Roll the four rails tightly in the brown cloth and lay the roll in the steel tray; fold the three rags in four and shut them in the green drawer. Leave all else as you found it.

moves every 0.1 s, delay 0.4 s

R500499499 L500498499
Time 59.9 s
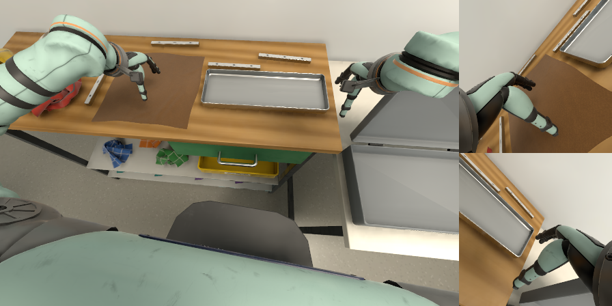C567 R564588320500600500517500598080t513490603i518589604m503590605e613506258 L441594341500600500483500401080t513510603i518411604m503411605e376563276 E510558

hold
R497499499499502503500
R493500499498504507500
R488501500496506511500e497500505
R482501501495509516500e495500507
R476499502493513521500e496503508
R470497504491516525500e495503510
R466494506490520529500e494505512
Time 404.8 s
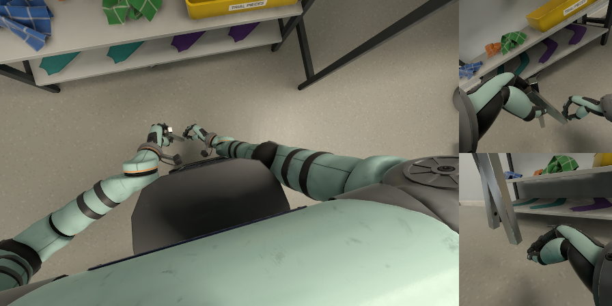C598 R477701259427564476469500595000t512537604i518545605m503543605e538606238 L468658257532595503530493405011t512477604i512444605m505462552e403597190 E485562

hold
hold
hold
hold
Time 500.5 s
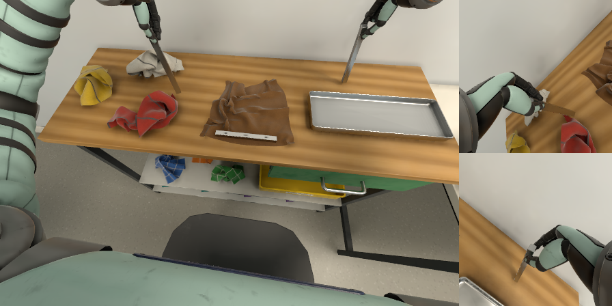C564 R585571367480598502509500600003t514529603i515551605m505538553e608554275 L455561349500600500487500401002t513467603i517455604m503449605e397558298 E508555

R494491475
R494492474499501500500
R494491475
R493491476
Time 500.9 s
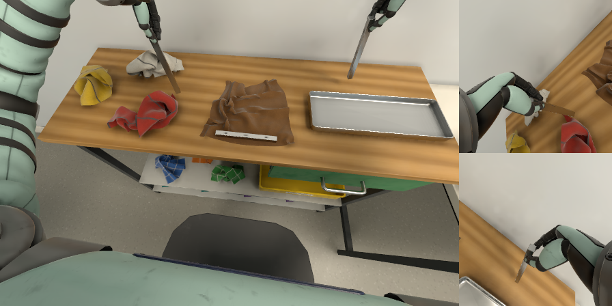C564 R585567365479598502509500600003t514529603i515551605m505538553e609553274 L455561349500600500487500401002t513467603i517455604m503449605e397558298 E508555

R493491476500501500500
R494491475
R494491474
R494491475499501501500
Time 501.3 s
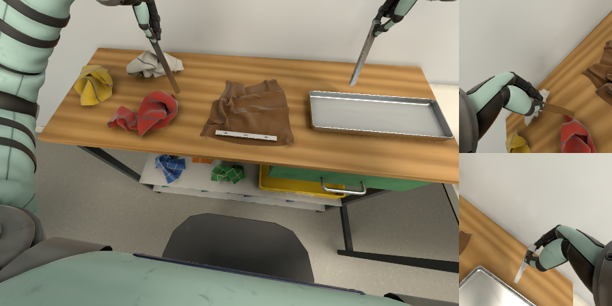C564 R583564355480598502510500599003t514529603i515551605m505538553e615552268 L455560349500600500487500401002t513467603i517455604m503449605e396558298 E508555

R494491475
R494491477
R496494485
hold
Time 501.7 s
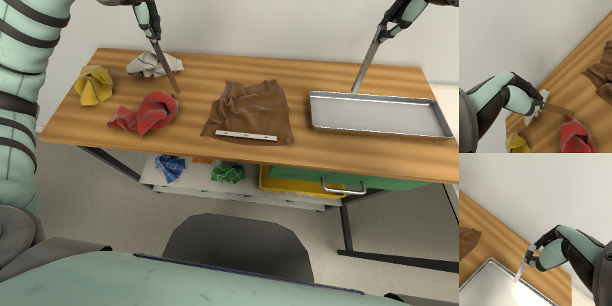C564 R580561344480598503512499599003t514529603i515551605m505538553e620549261 L455561349500600500487500401002t513467603i517455604m503449605e397558298 E508555

hold
hold
L496491492
L491485486
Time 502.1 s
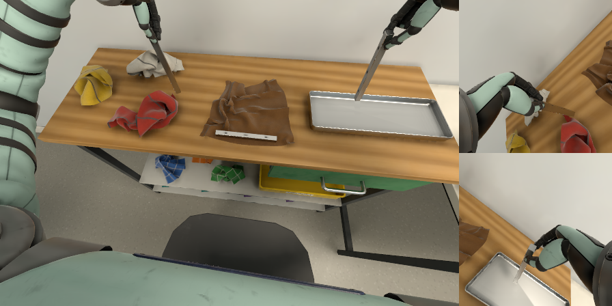C564 R578558336479598503513500599003t515529603i515551605m505538553e624546256 L455560349500600500487500401002t513467603i517455604m503449605e397558299 E508555

L490482484
R499497498 L490482484
L490483484
L491484486
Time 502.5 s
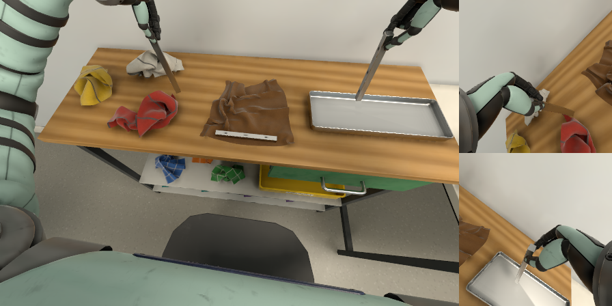C564 R578558336479598502512500599003t515529603i515551605m505538553e623546256 L455560348500600500487500401002t513467603i517455604m503449605e395557298 E508555

L494489491
hold
hold
hold
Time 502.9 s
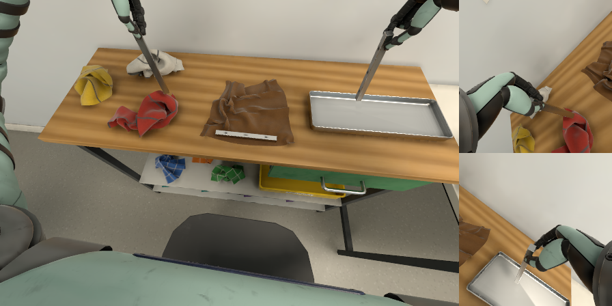C564 R578558336479598502512500599003t515529603i515551605m505538553e624546256 L450552341500600501487501401002t513467603i517455604m503449605e388548294 E508555

E491500
E468500
L500497498 E440500
E420500
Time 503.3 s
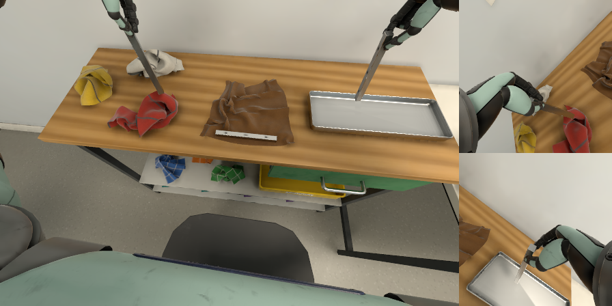C564 R578558336479598502512500599003t515529603i515551605m505538553e623546256 L449551339500600500487500401002t513467603i517455604m503449605e388547293 E508555

E421500
E443500
hold
Ri501483493
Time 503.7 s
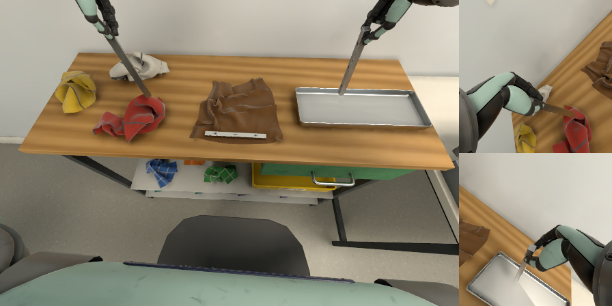C564 R560558347479598499497500600003t515529603i515551605m505538553e618546275 L433551330500600500503500400002t513467603i517455604m503449605e379547275 E499555

hold
hold
hold
hold
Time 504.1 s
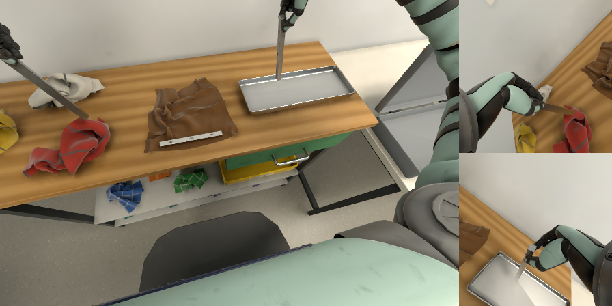C564 R531558358480598494474500597003t515529603i515551605m505538553e604546301 L411551313500600500526500403002t513467603i517455604m503449605e371547247 E486555

hold
B498503500
B495509500
B491516500
